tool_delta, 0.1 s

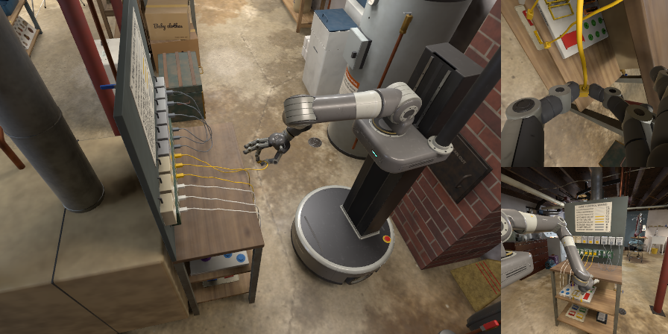R 95 1187 1020, -64 73 -23, -76 -58 28, 8, tips 0 -18 175, 30 95 176, 0 14 177, -30 95 176. Base. Camera 1919, 3 77 63, 100 -3 0

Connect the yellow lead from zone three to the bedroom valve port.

R508523476508504477492t500520491i500500500m500469484r500500500 B500500500
